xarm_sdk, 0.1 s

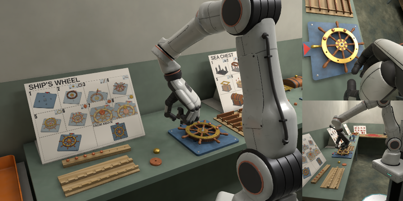R 408 -355 94, 32 6 -95, -92 -20 -32, 4, tips 24 48 155, 25 86 157, 9 62 105, -14 57 93, -30 56 85. Base. Camera 81 583 603, 39 -84 -38, -91 -42 -1
arm.set_servo_cartesian([408.2, -354.7, 94.3, -161.0, -0.8, -77.9])
arm.set_gripper_position(28)
arm.move_thumb(24.1, 48.2, 154.9)
arm.move_index(25.0, 86.3, 156.9)
arm.move_middle(8.9, 61.5, 104.9)
arm.move_ring(-14.0, 57.3, 93.5)
arm.move_little(-29.8, 55.8, 84.6)
base.move(0.0, 0.0, 0.0)

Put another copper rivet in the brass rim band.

arm.set_servo_cartesian([456.8, -311.9, 94.5, -162.9, 0.1, -79.4])
arm.set_gripper_position(26)
arm.move_thumb(24.2, 48.7, 154.4)
arm.move_index(24.9, 85.6, 156.7)
arm.move_middle(8.7, 62.2, 105.0)
arm.move_little(-29.5, 55.9, 84.7)
